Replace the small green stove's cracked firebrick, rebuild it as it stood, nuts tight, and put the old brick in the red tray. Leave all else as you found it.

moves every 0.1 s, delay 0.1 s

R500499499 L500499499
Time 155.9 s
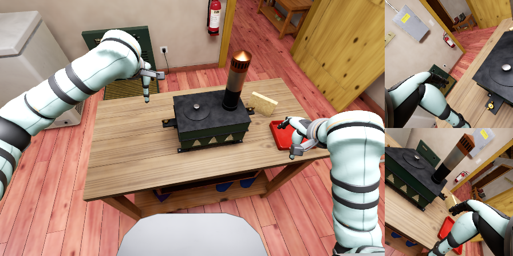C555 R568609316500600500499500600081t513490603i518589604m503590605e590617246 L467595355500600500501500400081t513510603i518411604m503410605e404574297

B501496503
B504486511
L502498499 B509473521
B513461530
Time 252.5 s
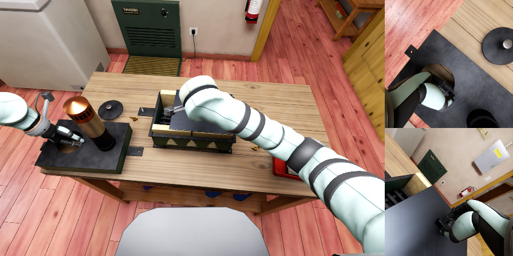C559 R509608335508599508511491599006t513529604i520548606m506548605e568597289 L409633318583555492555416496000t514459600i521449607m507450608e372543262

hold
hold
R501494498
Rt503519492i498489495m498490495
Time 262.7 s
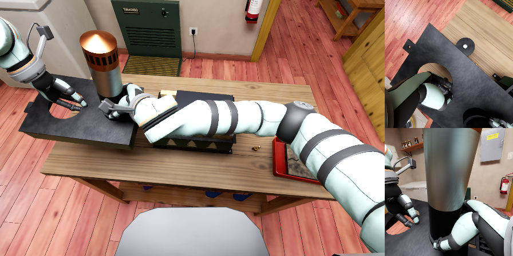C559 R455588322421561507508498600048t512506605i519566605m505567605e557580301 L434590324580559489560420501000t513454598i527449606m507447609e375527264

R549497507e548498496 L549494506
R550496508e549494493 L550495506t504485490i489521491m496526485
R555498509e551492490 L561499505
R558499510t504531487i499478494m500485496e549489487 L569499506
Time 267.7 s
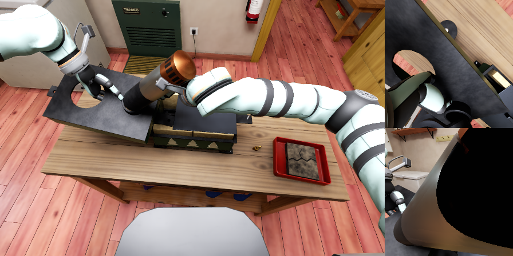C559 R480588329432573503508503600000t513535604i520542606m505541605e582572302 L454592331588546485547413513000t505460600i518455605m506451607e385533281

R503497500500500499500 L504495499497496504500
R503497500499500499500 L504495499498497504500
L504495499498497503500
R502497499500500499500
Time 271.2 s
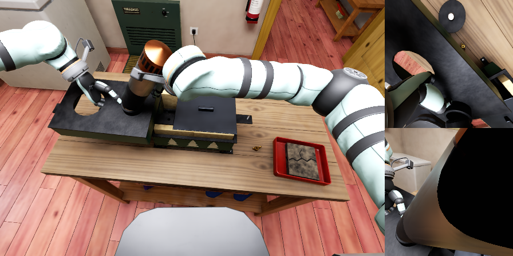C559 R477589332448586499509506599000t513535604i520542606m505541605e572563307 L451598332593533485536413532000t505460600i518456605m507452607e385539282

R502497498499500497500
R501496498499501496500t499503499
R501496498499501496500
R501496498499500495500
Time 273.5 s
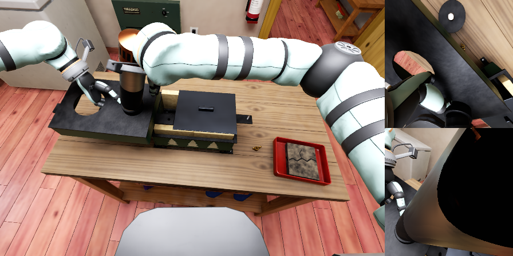C559 R475587332470595493511510599000t513535604i520542606m505541605e561552310 L451598332593533485536413532000t505460600i518456605m507452607e385539283

R500495498499501495500
R500495498500500495500t499503499m500499499
R501495498500500495500
R501496498499500495500
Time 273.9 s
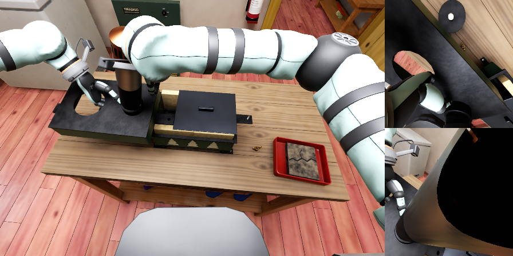C559 R475586332478597492512511599000t513535604i520542606m505541605e557547310 L451598332593533485536413532000t505460600i518456605m507452607e386539283

R501496498499500496500
R501496499499500497500t500503499m500499500
R501497498500500498500
R501497498500500498500
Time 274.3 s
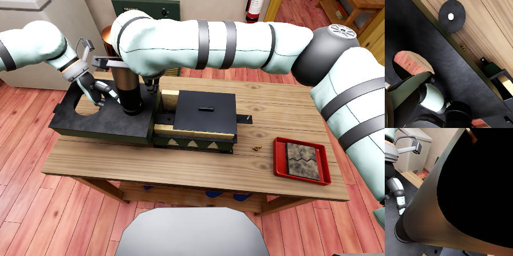C559 R474585332484598491513512598000t513535604i520542606m505541605e554545310 L451598332593533485536413532000t505460600i518456605m507452607e386539283

hold
hold
hold
hold
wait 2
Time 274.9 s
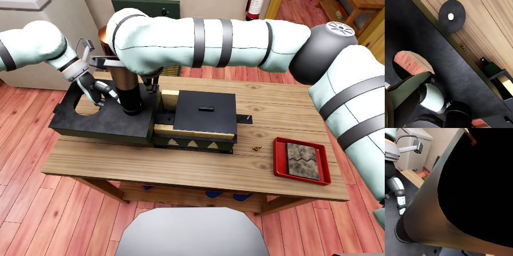C559 R474585332486599490513511598000t513535604i520542606m505541605e553544310 L451598332593533485536413532000t505460600i518456605m507452607e386539283

R502497498501500499500
R502497498501501498500
R501497497500501497500t499503499
R501496497500500497500
R501495497500500497500
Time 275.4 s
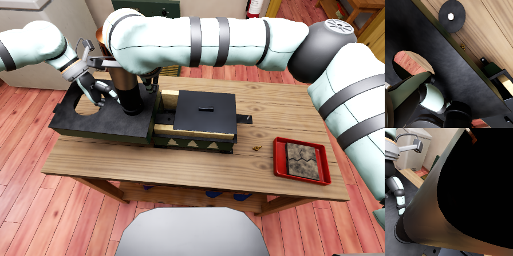C559 R474585332489599491514511598000t513535604i520542606m505541605e551542310 L451598332593533485536413532000t505460600i518456605m507452607e386539283

R501496498501500496500
R501496498501500496500t500503499
R501496498500500497500
R501497497500500497500
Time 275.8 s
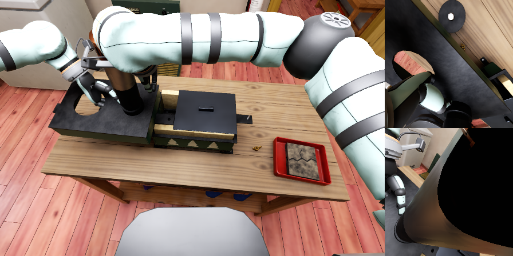C559 R474584332495599492515509598000t513535604i520542606m505541605e548540310 L451598332593533485536413532000t505460600i518456605m507452607e386539283

R501497497
hold
hold
hold
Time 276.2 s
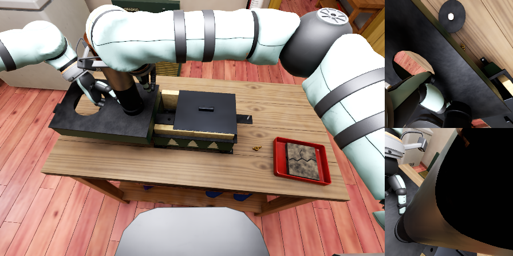C559 R473584332497600491515509598000t513535604i520542606m505541605e547539309 L451598332593533485536413532000t505460600i518456605m507452607e386539283

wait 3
R504498497
R505498495
R506497495
R506497495
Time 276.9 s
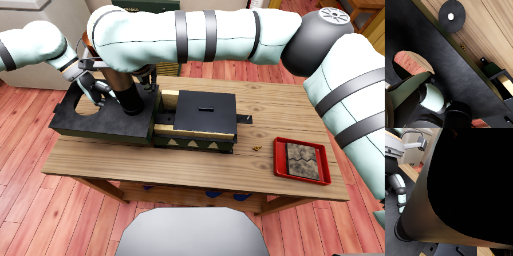C559 R474584331497600492515509598000t513535604i520542606m505541605e548539310 L451598332593533485536413532000t505460600i518456605m507452607e386539283

R506498495500500499500
R506498495
hold
hold
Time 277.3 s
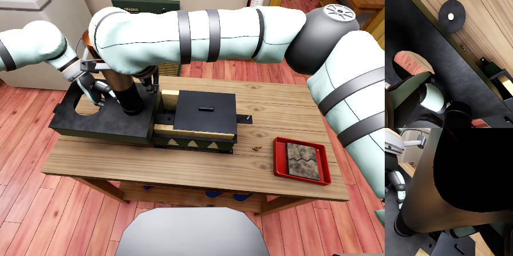C559 R475584330498600491515509598000t513535604i520542606m505541605e549538310 L451598332593533485536413532000t505460600i518456605m507452607e386539283

hold
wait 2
R506498494502500504500t500499500i500501500m500503500
R509497490503500508500t499484502i502517503m501519503
R511497489503500509500t499467501i502530502m501531502
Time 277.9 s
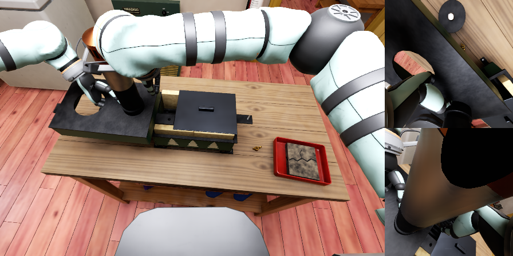C559 R476584329494600493515508599000t513534604i520542606m505542605e551538310 L451598332593533485536412532000t505460600i518456605m507452607e386539283

R512496490503499508500t500464500i501534501m500537500
R512496491503499508500i499524499
R512496493503500509500i499518497
R512497493503500509500i499512497
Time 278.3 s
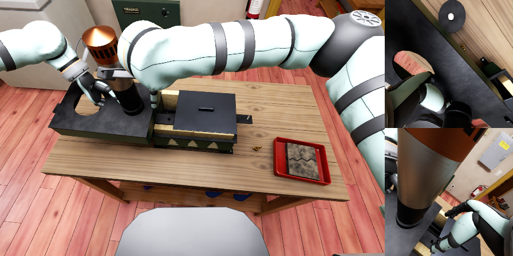C559 R480583326481598498513505599065t513498605i520572608m506580606e559541311 L451598332593533485536413532000t505460600i518456605m507452607e386539283

R513497493504499508500i500509497m500501499
R513496493504499509500i500505498
R512497493504499511500i500504498
R508499495505499514500i500504498
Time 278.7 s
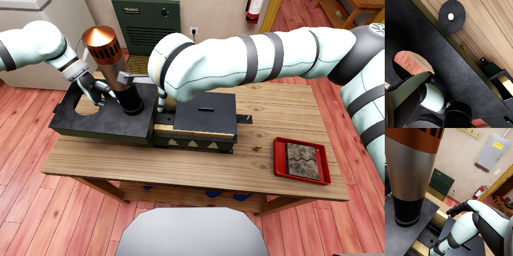C559 R484582324465594504511500599072t513496605i520579607m506582605e572547310 L451598332593533485536413532000t505460600i518456605m507452607e385539283

R504501496506499516500i500504498
R499502497505499514500i501504498
R496503498504499511500i501504498
R494503499504499509500i501503498
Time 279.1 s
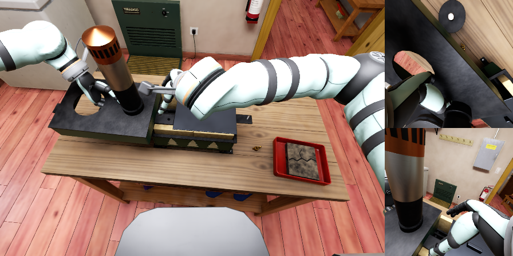C559 R483583324447584510510495599072t513496605i520579607m506582605e577557308 L451598332593533485536413532000t505460600i518456605m507452607e385539283

R494503499504500509500i500503498
R495503499503500509500i500503498
R495503499503499509500i500504498
R494503500504499508500i500504498
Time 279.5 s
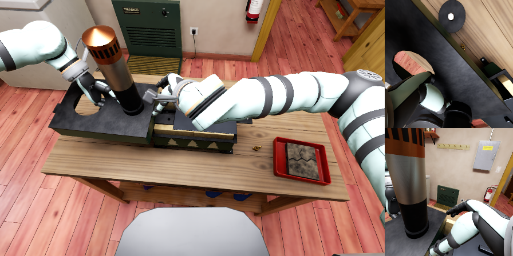C559 R479585324436576513510491599072t513496605i520579607m506582605e578565306 L451598332593533485536413532000t505460600i518456605m507452607e385539283

R494503499504499508500i500504498
R494502499503499509500i500504498e500521492
R495502500503500509500i501503498e499524490
R495503499503500509500i501503498e498523490
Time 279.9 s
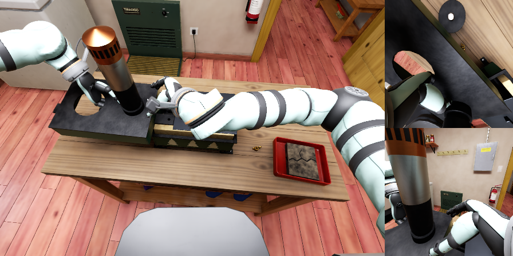C559 R476587325428568515510488599072t513496605i519579607m506582605e578571303 L451598332593533485536413532000t505460600i518456605m507452607e385539283

R495504499503499508500i501503498e498521491
R494504499503499506500i500504498
R493503499i500504498
R492503500i500504498
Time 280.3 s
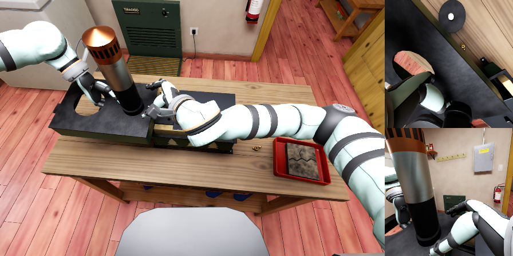C559 R471589326422560517511485598072t513496605i520579607m506582605e576580300 L451598332593533485536413532000t505460600i518456605m507452607e385539283

R492504500i500504498
R493504499i500504498
R493504499i500503498
R493504499i500503498
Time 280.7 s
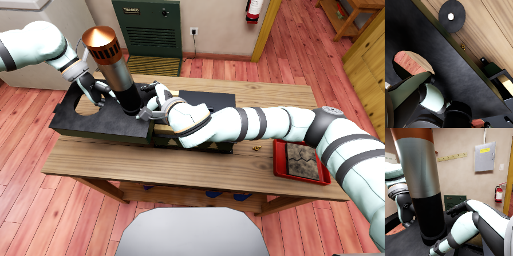C559 R467592326422560517510485598073t513496605i519579607m506582605e572582299 L451598332593533485536413532000t505460600i518456605m507452607e386539283

R493504500i501503498e489507498
R494503499i501504498e489509496
R495501499i501504498e491508496
R495500499i500504498
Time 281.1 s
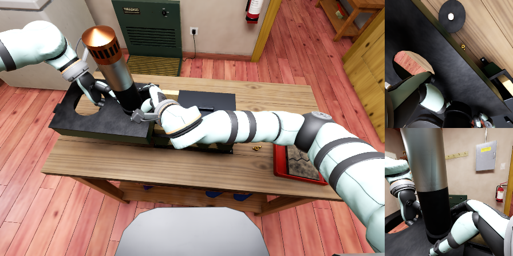C559 R463594327422560517510485598072t513496605i520579607m506582605e568586298 L451598332593533485536413532000t505460600i518456605m507452607e386539283

R496500499
Ri500503498
Ri500503498
Ri500503498
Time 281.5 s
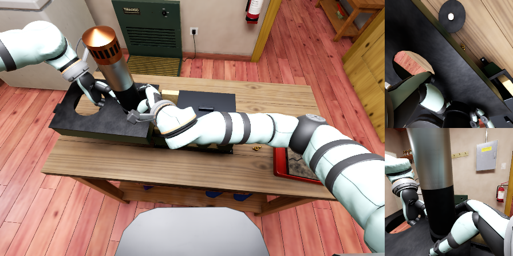C559 R461595327422560517511485598072t513496605i519579607m506582605e567586298 L451598332593533485536413532000t505460600i518456605m507452607e386539283

R502498498i500504498
Ri501504498
Ri501504498
Ri501504498
Ri500503498
R503498498499501499500i500503498
R502498499496501494500i500503498
R501497498494501490500i500504498
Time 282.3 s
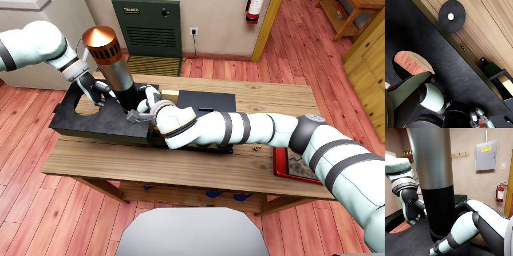C559 R461595327423562517511487599072t513496605i520579607m506582605e565585298 L451598332593533485536413532000t505460600i518456605m507452607e385539283

R502497497496501492500i500504498
Ri500504498
Ri501504498
R502498498i501504498
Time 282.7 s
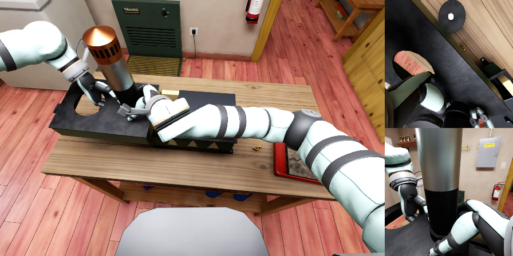C559 R462595327429569514511491599073t513496605i519579607m506583605e563584299 L451598332593533485536413532000t505460600i518456605m507452607e386539283

Rt500504500i501503498m499494500
Ri500503498
Ri500503498
Rt500503499i500504498m500495500
Rt500504499i500504498m500495500
